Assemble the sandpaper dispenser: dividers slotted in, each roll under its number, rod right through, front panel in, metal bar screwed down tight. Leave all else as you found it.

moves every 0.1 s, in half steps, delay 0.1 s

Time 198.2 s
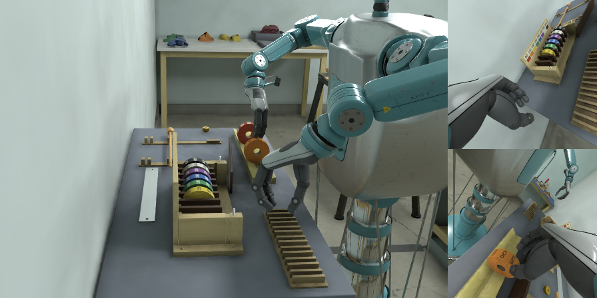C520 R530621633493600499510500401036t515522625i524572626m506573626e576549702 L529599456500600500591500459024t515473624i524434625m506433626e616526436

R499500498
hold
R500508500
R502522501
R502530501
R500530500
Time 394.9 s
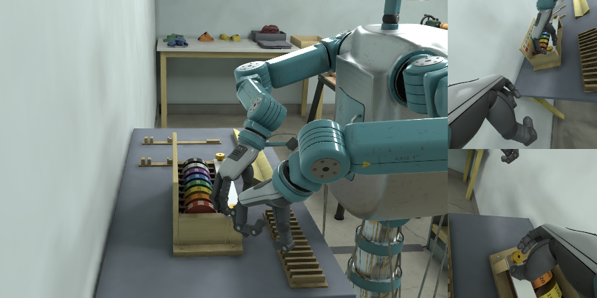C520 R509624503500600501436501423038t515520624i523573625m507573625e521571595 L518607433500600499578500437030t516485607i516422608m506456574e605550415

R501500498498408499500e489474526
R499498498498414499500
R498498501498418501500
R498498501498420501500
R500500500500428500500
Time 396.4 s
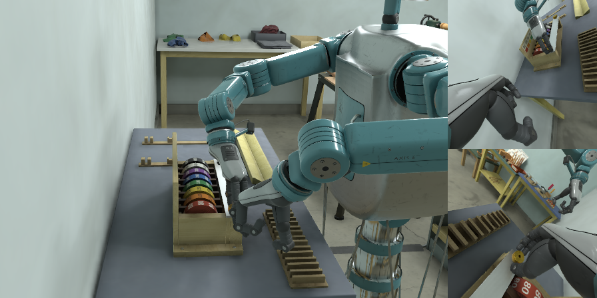C520 R509624503501600500527500404026t515527624i523569625m506567625e521570593 L518607433500600499578500437030t516485607i516422608m506456574e605550415

Rt500504500i500496500m500498500
Rt500501500i500496500m500500499
Rt500499500
Rt501510497i500497499m500494498
Rt502522492i499491497m500488496
Rt502522492m500488496
Rt503524491i498489496m499487495
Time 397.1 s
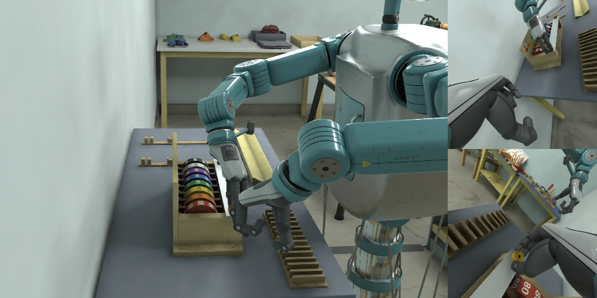C520 R509624503501600500528500404019t515531624i524565625m506564625e521570593 L518607433500600499578500437030t516485607i516422608m506456574e605550415

Rt503524491
Rt503525491i498488497m499486495
Rt504526490i498488496
hold
Rm500487494
R500500500500510500500
R500500500501540502500
R500500500501566502500t504527489i498487496
R500500500500576500500t506531487i498486496m500485494e493488525
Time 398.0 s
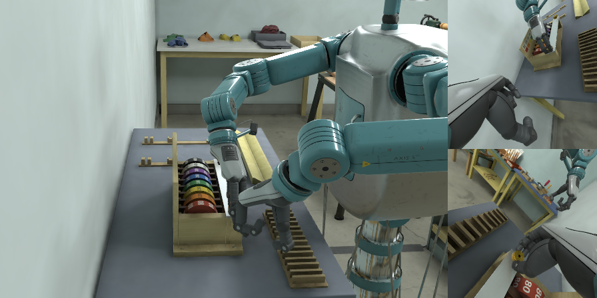C520 R509624503500600500509500400018t512531624i524565624m506564625e520568597 L518607433500600499578500437030t516485607i516422608m506456574e605550415

R496498501498572499500t508534485i498485495m500482492
R494498500498546501500t511533485
Ri497488495m498481491
Rt515534485
hold
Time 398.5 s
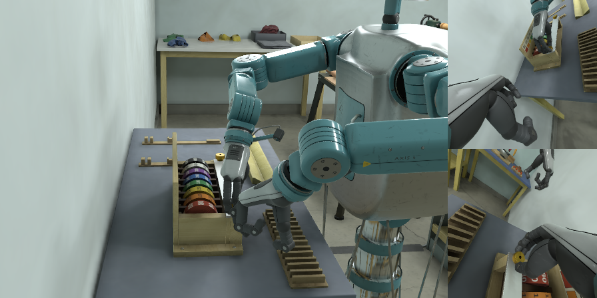C520 R509624503500600499470499405016t507532623i524561624m508565625e519568599 L518607433500600499578500437030t516485607i516422608m506456574e605550415

Rt517534484
R492498502502514499500
R492498502502532499500
R492498500500534500500
Rt520534484i497488496m499480491
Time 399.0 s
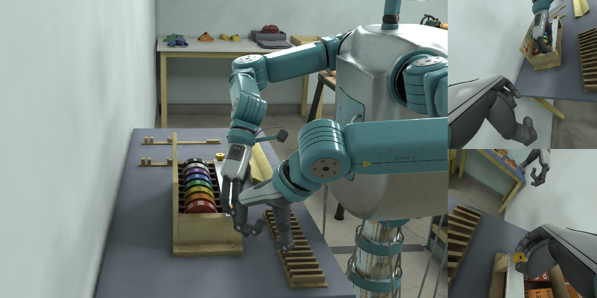C520 R510624503500600499457500410016t506532623i524561624m507565625e520568598 L518607432500600500578500437030t516485607i516422608m506456574e605550415

R490498503
hold
Rt522535483m497479490
Rt516525491i498492497m498485494
Rt505508498i499498499m499495498
Rt500499500i500501500m501500500
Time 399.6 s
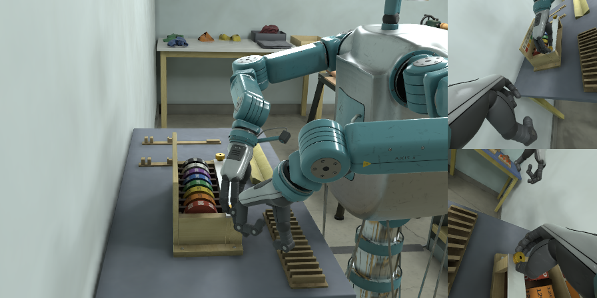C520 R510624503500600499456499410016t506532623i524561624m508565625e520568598 L518607433500600499578500437030t516485607i516422608m506456574e605550415

Rt500499500i500502500m500501500
Rt501498500i500502500m500502500
Rt502498500i500503500m500502500
Rt503492500i499507500m500506499
Rt506491501i500511501m499506500
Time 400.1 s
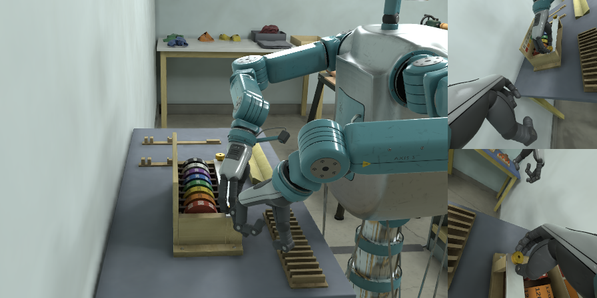C520 R509624503500600499455499411023t506529623i525565624m508568626e520568598 L518607433500600499578500437030t516485607i516422608m506456574e605550415

Rt507493501i499511501m499504500
Rt506497501i499504501m499501500
Ri499499500
Rt502500501i500497500
hold
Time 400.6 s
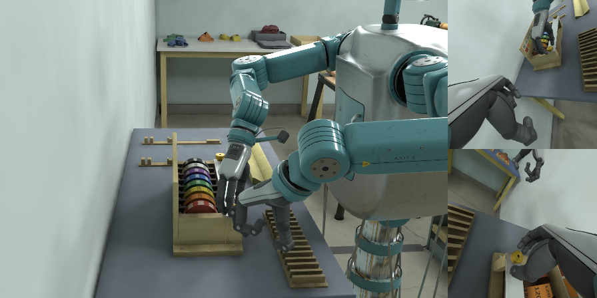C520 R508624503500600500454500411037t514521624i524573625m507573625e520568598 L518607433500600499578500437030t516485607i516422608m506456574e605550415

Rt501500500
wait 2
R500488500t501498500i500502500m500502500
R500472500
R499460517500498500500t500498500
R496460543500496500500
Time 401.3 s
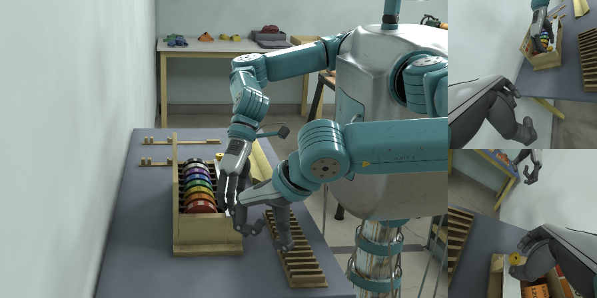C520 R509619504500600499455500411040t515519624i524575625m507575625e519566599 L518607432500600500578500437030t516485607i516422608m506456574e605550415

R493472571500490500500
R491488592502486499500
R488498603502486499500
R489500605500486500500e509490605
R491500607499484498500
